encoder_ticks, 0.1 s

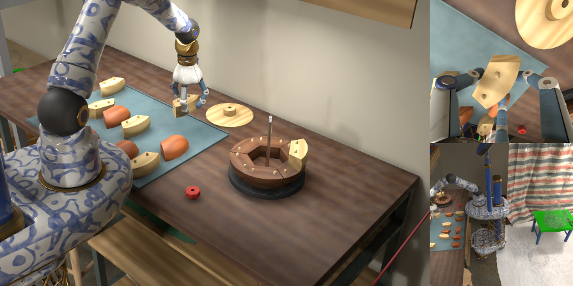R joints -24 42 -17 92 16 47 90, 572 105 96, 0 0 -100, 0 -100 0, 54, tips 0 -41 146, 26 17 145, -27 17 145. Torso joints 578. Base. Camera -479 -956 918, 62 56 -54, 67 -74 1
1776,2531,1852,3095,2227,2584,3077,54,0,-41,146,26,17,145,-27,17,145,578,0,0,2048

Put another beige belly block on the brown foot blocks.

1849,2519,1871,3059,2199,2627,2941,39,0,-22,141,20,3,141,-20,3,141,578,0,0,2048
